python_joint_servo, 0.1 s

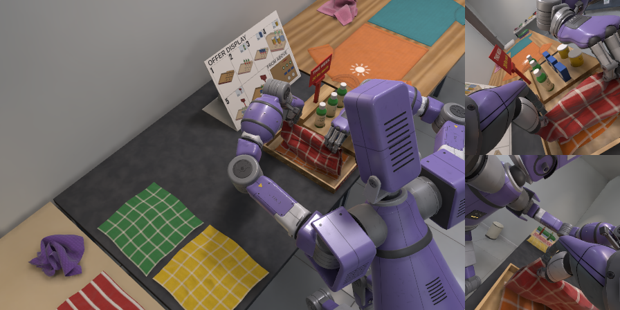R joints 112 58 -69 106 144 -72 -68, 420 -91 112, -16 44 -88, -30 83 47, 0, tips 17 50 123, 21 65 124, 4 55 126, -13 56 122. L joints 127 20 -71 77 93 -78 -13, 585 -22 122, -3 10 -99, -34 93 10, 0, tips 16 -43 122, 20 -57 125, 4 -55 124, -12 -52 122. Torso joints 273. Base. Camera -282 653 1256, 57 -29 -77, -48 -88 -3
right.servo_j([1.953, 1.008, -1.208, 1.843, 2.515, -1.251, -1.190])
right.gripper.move(0.000)
right.move_thumb(0.017, 0.050, 0.123)
right.move_index(0.021, 0.065, 0.124)
right.move_middle(0.004, 0.055, 0.126)
right.move_ring(-0.013, 0.056, 0.122)
left.servo_j([2.212, 0.351, -1.243, 1.344, 1.631, -1.367, -0.230])
left.gripper.move(0.000)
left.move_thumb(0.016, -0.043, 0.122)
left.move_index(0.020, -0.057, 0.125)
left.move_middle(0.004, -0.055, 0.124)
left.move_ring(-0.012, -0.052, 0.122)
torso.move(0.273)
base.move(0.000, 0.000, 0.000)

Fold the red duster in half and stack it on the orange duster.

right.servo_j([1.963, 1.001, -1.202, 1.861, 2.514, -1.237, -1.163])
right.move_thumb(0.017, 0.067, 0.114)
right.move_index(0.021, 0.058, 0.122)
right.move_middle(0.005, 0.046, 0.122)
right.move_ring(-0.013, 0.056, 0.121)
left.servo_j([2.220, 0.372, -1.232, 1.363, 1.642, -1.385, -0.227])
left.move_thumb(0.017, -0.059, 0.115)
left.move_index(0.020, -0.044, 0.120)
left.move_middle(0.004, -0.051, 0.122)
left.move_ring(-0.013, -0.052, 0.122)
